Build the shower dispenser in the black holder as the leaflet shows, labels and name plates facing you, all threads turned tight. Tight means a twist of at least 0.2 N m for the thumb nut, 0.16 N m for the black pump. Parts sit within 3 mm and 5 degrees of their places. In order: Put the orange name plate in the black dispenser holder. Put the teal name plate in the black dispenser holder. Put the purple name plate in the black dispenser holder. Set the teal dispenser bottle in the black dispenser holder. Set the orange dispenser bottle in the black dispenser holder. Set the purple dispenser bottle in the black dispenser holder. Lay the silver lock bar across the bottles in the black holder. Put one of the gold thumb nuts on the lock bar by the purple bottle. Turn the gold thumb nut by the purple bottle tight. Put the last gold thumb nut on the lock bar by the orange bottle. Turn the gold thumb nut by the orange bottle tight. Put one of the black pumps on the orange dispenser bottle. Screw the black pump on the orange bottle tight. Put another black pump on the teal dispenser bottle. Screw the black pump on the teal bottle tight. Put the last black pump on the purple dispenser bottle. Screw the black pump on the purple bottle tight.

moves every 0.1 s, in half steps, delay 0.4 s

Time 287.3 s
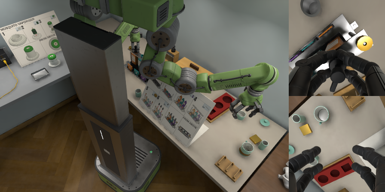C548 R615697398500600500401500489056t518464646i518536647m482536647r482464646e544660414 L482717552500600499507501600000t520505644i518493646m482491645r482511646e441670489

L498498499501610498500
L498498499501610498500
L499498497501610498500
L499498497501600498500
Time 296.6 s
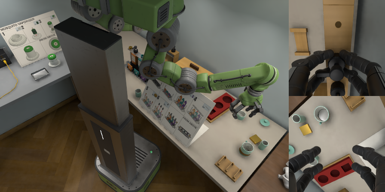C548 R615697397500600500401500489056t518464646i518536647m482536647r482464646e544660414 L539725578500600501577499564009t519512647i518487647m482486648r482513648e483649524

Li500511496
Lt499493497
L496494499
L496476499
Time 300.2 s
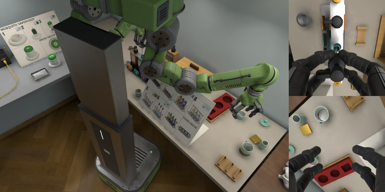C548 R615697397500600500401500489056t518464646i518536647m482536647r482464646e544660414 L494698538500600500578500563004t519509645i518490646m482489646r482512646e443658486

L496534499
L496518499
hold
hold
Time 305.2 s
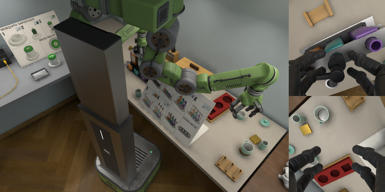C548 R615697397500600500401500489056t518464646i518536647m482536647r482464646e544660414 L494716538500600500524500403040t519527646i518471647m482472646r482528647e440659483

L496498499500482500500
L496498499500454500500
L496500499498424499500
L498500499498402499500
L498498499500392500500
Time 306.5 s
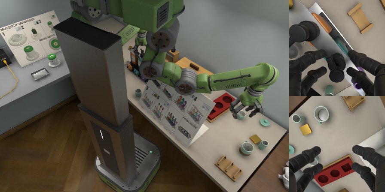C548 R615697397500600500401500489056t518464646i518536647m482536647r482464646e544660414 L494716538500600500599500511038t519527647i518473647m482473647r482527647e440665484

L498498499498390499500
L498500499500390500500
L498500499500390500500
L498500499500388500500
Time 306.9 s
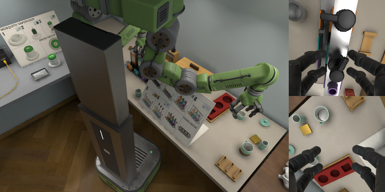C548 R615697397500600500401500489056t518464646i518536647m482536647r482464646e544660414 L494716538500600500560500580038t519527647i518473647m482473647r482527647e441669484

L496500499498388499500
L496498499498390499500
L498498499498390499500
L498500499500390500500
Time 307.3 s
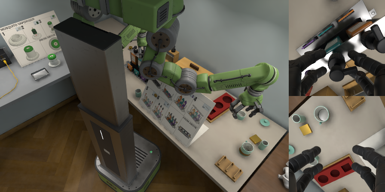C548 R615697398500600500401500489056t518464646i518536647m482536647r482464646e544660414 L494716538500600500482500598038t519527647i518473647m482473647r482527647e441673485

L497500501500390500500
L498498499500390500500e503504503
L496498499498390499500e502498501
L496498499498390499500e502498501
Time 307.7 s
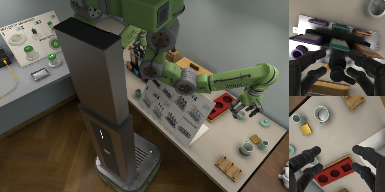C548 R615697397500600500401500489056t518464646i518536647m482536647r482464646e544660414 L494716538501600500415501553038t519527647i518473647m482473647r482527647e442676485

L496500499500398500500
L498498499500434500500e502500501
hold
hold
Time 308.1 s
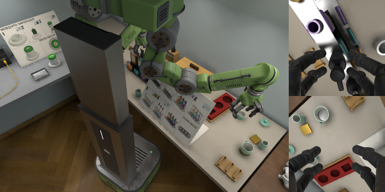C548 R615697398500600500401500489056t518464646i518536647m482536647r482464646e544660414 L494716538500600500403500474038t519527647i518473647m482473647r482527647e442677486

hold
Lt500497500i500503500m500503500r500497500
Lt500495500i500505500m500505500r500495500
Lt500495500m500505500r500495500
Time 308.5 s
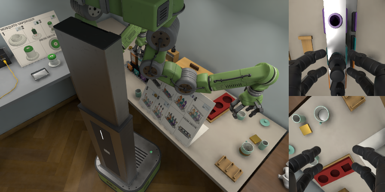C548 R615697398500600500401500489056t518464646i518536647m482536647r482464646e544660414 L494716538500600500421500439038t519527647i518473647m482473647r482527647e443677486

Lt500495500i500505500m500505500r500495500
Lt500495500i500505500m500505500r500495500
Lt500495500i500505500m500505500r500495500
Lt500495500i500505500m500505500r500495500
Lt500495500i500505500m500505500r500495500
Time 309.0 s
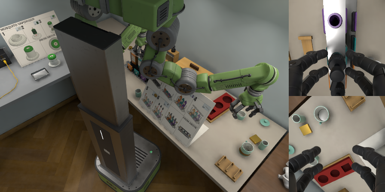C548 R615697397500600500401500489056t518464646i518536647m482536647r482464646e544660414 L494716538500600500420500439030t519522647i518477647m482477647r482523647e443677486

Lt500495500i500505500m500505500r500495500
Lt500495500i500505500m500505500r500494500
Lt500495500i500505500m500505500r500499500
Lt500495500i500505500m500500499
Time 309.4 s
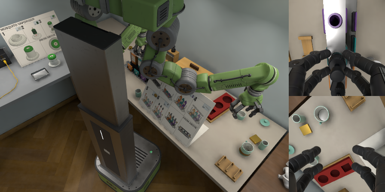C548 R615697398500600500401500489056t518464646i518536647m482536647r482464646e544660414 L494716538500600500420500440019t519516647i518482647m482482647r482518647e443677486

Lt500494500i500505500m500500499
Lt500494499i500500499
Lt500496498i500505498m500508498r500493498
Lt499494496i500511495m500513496r500488496
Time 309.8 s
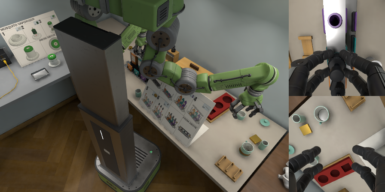C548 R615697398500600500401500489056t518464646i518536647m482536647r482464646e544660414 L494716538500600500420500440008t519511647i518487647m482486647r482514647e443677486

L496500500500502500500t499493496i500513495m500515495r500487495
L496500500500522500500
L496498499500546500500t499494497i500508496m500510496r500491496
L498498499501576498500
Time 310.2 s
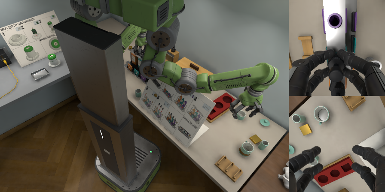C548 R615697397500600500401500489056t518464646i518536647m482536647r482464646e544660414 L494716538500600500420500440004t519508647i518488647m482485647r482514647e443677486

L498500499501598498500
L496500499500608500500i500509496m500510496r500490496
L496498499502612501500t499493497i500510496m500511496r500489496
L498498499500612500500t499492496i500512495m500513495r500488495
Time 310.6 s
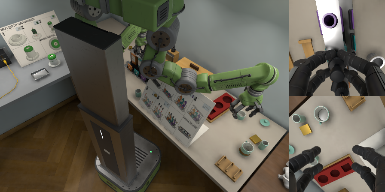C548 R615697398500600500401500489056t518464646i518536647m482536647r482464646e544660414 L494716538500600500411500454001t519508646i518491646m482489646r482512646e442677486

L498498499500612500500r500487495
L498500499500612500500m500513494
L497498501501612498500
L496498499501612498500
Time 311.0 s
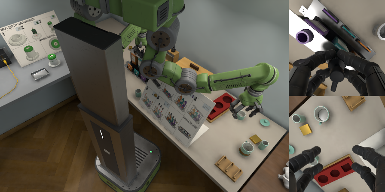C548 R615697397500600500401500489056t518464646i518536647m482536647r482464646e544660414 L494716538500600500404500528001t519508646i518491646m482489646r482512646e442674485

L496498499502610501500
L498498499502610501500
L498498499500610500500
L498498499500612500500
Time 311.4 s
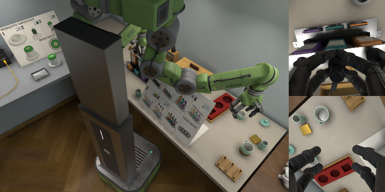C548 R615697398500600500401500489056t518464646i518536647m482536647r482464646e544660414 L494716538500600500456501590000t519507646i518491646m482489646r482512646e441671485

L496500499500612500500
L496498499501612498500
L496498499501610498500
L498498499500610500500
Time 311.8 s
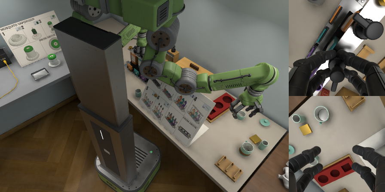C548 R615697398500600500401500489056t518464646i518536647m482536647r482464646e544660414 L494716538500600500536500593000t519507646i518491646m482489646r482512646e441668484

L498498499500610500500
L496498499501612498500
L496500499501612498500
L498498499500612500500
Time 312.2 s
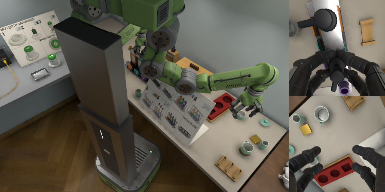C548 R615697398500600500401500489056t518464646i518536647m482536647r482464646e544660414 L494716538500600500593500537000t519507646i518491646m482489646r482512646e440665484

L496498499500612500500
L496498500501612498500
L496498499501604498500
L498498499500564500500
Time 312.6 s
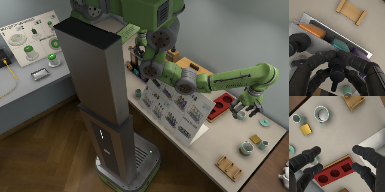C548 R615697398500600500401500489056t518464646i518536647m482536647r482464646e544660414 L494716538500600500590500457000t519507646i518491646m482489646r482512646e440662483

L498498499500524500500
Lt499493497i500510496m500511496r500489496
Lt499495498i500508497m500509497r500491497
Li500507497
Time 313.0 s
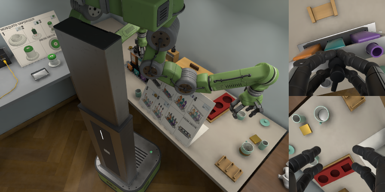C548 R615697398500600500401500489056t518464646i518536647m482536647r482464646e544660414 L494717538500600500531500405000t519507646i518491646m482489646r482512646e440658483

Lt499501499i500502499m500503498r500497498
Lt499511500i500491500m500492499r500507499
Lt499518500i500483500m500485500r500514500
Lt500518501i500482501m500484501r500514501
Li500486501m500488501r500510501
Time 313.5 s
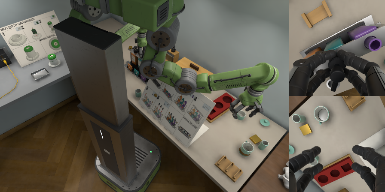C548 R615697398500600500401500489056t518464646i518536647m482536647r482464646e544660414 L494716538500600500521500402001t519508646i518491646m482489646r482512647e440658483

Lt500503500i500495500m500495500
Li500499500m500499500
hold
L496500499500502500500
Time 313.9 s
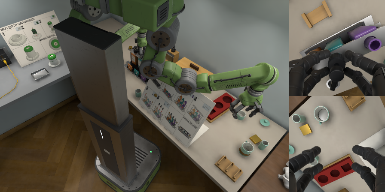C548 R615697398500600500401500489056t518464646i518536647m482536647r482464646e544660414 L494716538500600500521500402030t518524647i518478646m482477646r482523646e440658483

L496500499500500500500
L497500501500482500500
L497498501500456500500
L498498499500426500500
L498498499500402500500
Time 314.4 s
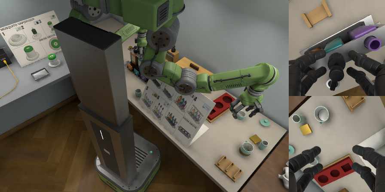C548 R615697398500600500401500489056t518464646i518536647m482536647r482464646e544660414 L494716538500600500520500402039t518527647i518473647m482472647r482527647e440658483

L498500499500394500500
L496500500500390500500
L496498500500390500500
L496498499500392500500
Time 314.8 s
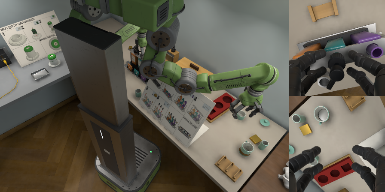C548 R615697397500600500401500489056t518464646i518536647m482536647r482464646e544660414 L494716538500600500549500413039t518527647i518473647m482473647r482527647e440659483

L498500499500392500500
L498500499500390500500
L498500499500392500500
L498500499500392500500
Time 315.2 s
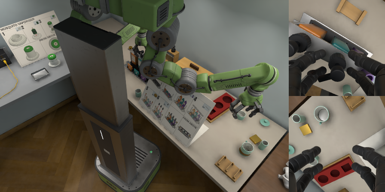C548 R615697398500600500401500489056t518464646i518536647m482536647r482464646e544660414 L494716538500600499597500476039t518527647i518473647m482473647r482527647e440663483

L498498499500392500500
L496498499500392500500
L496500499500390500500
L496500499498390499500
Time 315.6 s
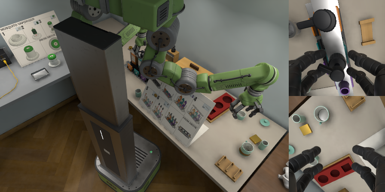C548 R615697397500600500401500489056t518464646i518536647m482536647r482464646e544660414 L494716538500600500585500553039t518527647i518473647m482473647r482527647e440667484

L497498501498392499500
L497500501500392500500
L498500499500392500500
L498498499500390500500
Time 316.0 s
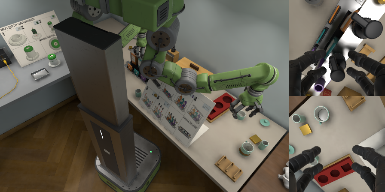C548 R615697398500600500401500489056t518464646i518536647m482536647r482464646e544660414 L494716538500600500520500598039t518527647i518473647m482473647r482527647e441670484

L498498499498390499500
L496500499498392499500
L496500500500392500500
L498500499500392500500
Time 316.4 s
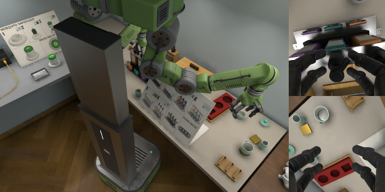C548 R615697398500600500401500489056t518464646i518536647m482536647r482464646e544660414 L494716538500600500443500582039t518527647i518473647m482473647r482527647e441674485

L498500499498392499500
L496498499498392499500
L496498499500392500500
L497500501500390500500
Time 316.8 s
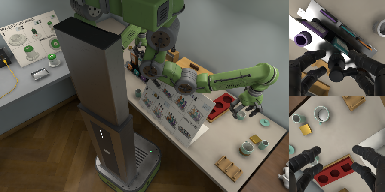C548 R615697398500600500401500489056t518464646i518536647m482536647r482464646e544660414 L494716538500600500401500515039t518527647i518473647m482473647r482527647e442677485

L497500501500390500500
L496498499500392500500
L496498499500392500500
L498500499500398500500
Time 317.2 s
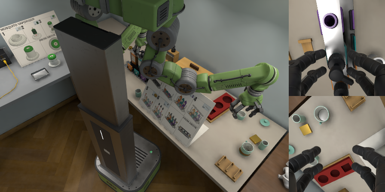C548 R615697398500600500401500489056t518464646i518536647m482536647r482464646e544660414 L494716538500600500421500439039t518527647i518473647m482473647r482527647e443679486

L498500499500436500500
L498498499500478500500
L496500499
hold
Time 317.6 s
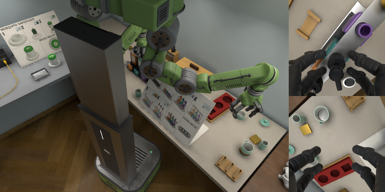C548 R615697398500600500401500489056t518464646i518536647m482536647r482464646e544660414 L494716538500600500490500401039t518527647i518473647m482473647r482527647e443682487

L498498499501500498500t500497500i500503500m500503500r500496500
Lt500495500i500505500m500505500r500494500
Lm500505500
Lt500495500i500505500m500505500r500494500
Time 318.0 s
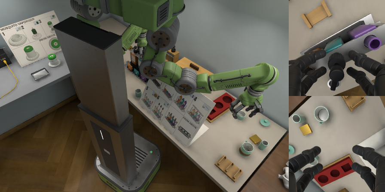C548 R615697397500600500401500489056t518464646i518536647m482536647r482464646e544660414 L494716538500600500518500402039t518527647i518473647m482473647r482527647e444682487

Lt500495500i500505500m500505500r500494500
Lt500495500i500505500m500505500r500494500
Lt500495500i500505500m500505500r500494500
Lt500495500i500505500m500505500r500494500
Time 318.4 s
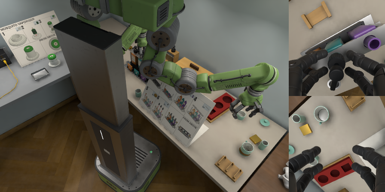C548 R615697397500600500401500489056t518464646i518536647m482536647r482464646e544660414 L494716538500600500519500402031t518523646i518476647m482476647r482523647e443682487

Lt500495500i500505500m500505500r500494500
Lt500495500i500505500m500505500r500494500
Lt500495500i500505500m500505500r500494500
Lt500499500i500501500m500502500r500497499
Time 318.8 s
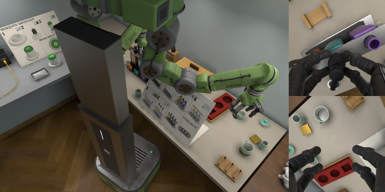C548 R615697397500600500401500489056t518464646i518536647m482536647r482464646e544660414 L494716538500600500518500402019t518517646i518482647m482482647r482516647e443682487

Lt500493496i500512495m500512495r500487494
Lt500485492i500522489m500522488r500477487
L496500500500504500500t500480489i500529484m500529483r500471482
L497498501500522500500t500483491i500526485m500526485r500472484
L496498499500546500500m500525487
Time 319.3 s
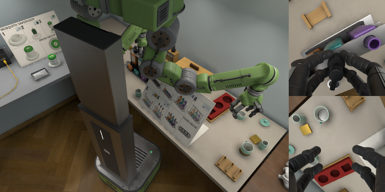C548 R615697397500600500401500489056t518464646i518536647m482536647r482464646e544660414 L494716538500600500518500402010t518512647i518486647m482486647r482511648e443682487

L496498499500574500500i500525486m500524487r500473485
L498498499500596500500
L498498499500604500500
L498498499500606500500
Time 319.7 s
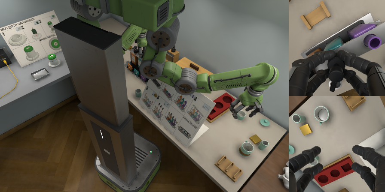C548 R615697398500600500401500489056t518464646i518536647m482536647r482464646e544660414 L494717538500600500512500401002t519508644i518490645m482491645r482508646e443682487

L498498499501606498500
L498498499501606498500
L496498499500606500500
L496498499500606500500
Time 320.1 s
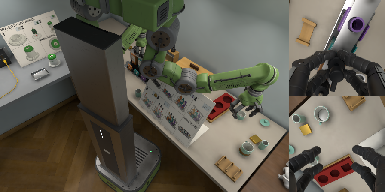C548 R615697397500600500401500489056t518464646i518536647m482536647r482464646e544660414 L494717538500600500449500414002t519507644i518490645m482491645r482508646e443680486

L498498499500606500500
L498498499500606500500
L498498499500606500500
L496498499500606500500
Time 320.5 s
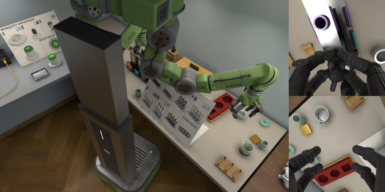C548 R615697398500600500401500489056t518464646i518536647m482536647r482464646e544660414 L494717538500600500403500475002t519507644i518490645m482491645r482508646e442678486

L496498499500606500500
L496498499500606500500
L496498499500606500500
L496498499500606500500
